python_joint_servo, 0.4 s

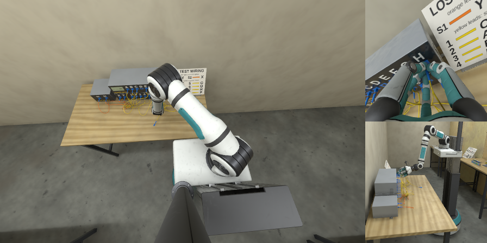R joints -41 64 100 -133 60 -16, 661 315 152, 95 -1 -33, -33 -7 -94, 16, tips 0 -9 147, 9 2 145, 11 16 143, -11 16 143, -9 2 146. Torso joints 867. Base. Camera 1 185 950, 41 -3 -91, -8 -100 0
arm.servo_j([-0.716, 1.115, 1.751, -2.323, 1.042, -0.280])
arm.gripper.move(0.016)
arm.move_thumb(0.000, -0.009, 0.147)
arm.move_index(0.009, 0.002, 0.145)
arm.move_middle(0.011, 0.016, 0.143)
arm.move_ring(-0.011, 0.016, 0.143)
arm.move_little(-0.009, 0.002, 0.146)
torso.move(0.867)
base.move(0.000, 0.000, 0.000)

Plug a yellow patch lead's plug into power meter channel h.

arm.servo_j([-0.713, 1.117, 1.744, -2.325, 1.041, -0.282])
arm.gripper.move(0.000)
arm.move_thumb(0.000, -0.002, 0.144)
arm.move_index(-0.004, 0.000, 0.139)
arm.move_middle(0.008, 0.011, 0.143)
arm.move_ring(-0.007, 0.011, 0.143)
arm.move_little(0.004, 0.000, 0.139)
